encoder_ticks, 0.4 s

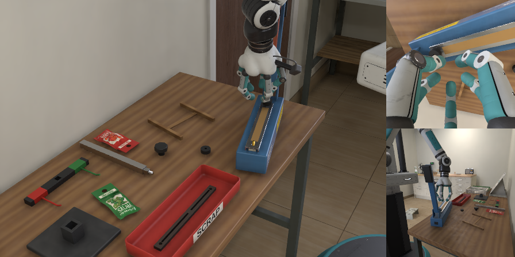R joints -47 28 121 -27 36 21, 401 268 138, 16 -22 -96, 67 74 -6, 36, tips 0 -26 147, 24 -9 146, 15 21 146, -15 22 147, -24 -7 146. Torso joints 730. Base. Camera -346 1079 731, 66 -52 -54, -63 -78 -3
1513,2369,3429,1741,2462,2291,36,0,-26,147,24,-9,146,15,21,146,-15,22,147,-24,-7,146,730,0,0,2048

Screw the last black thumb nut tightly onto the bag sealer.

1494,2438,3312,1879,2463,1781,36,0,-26,147,25,-8,146,16,21,147,-15,21,147,-24,-8,147,730,0,0,2048
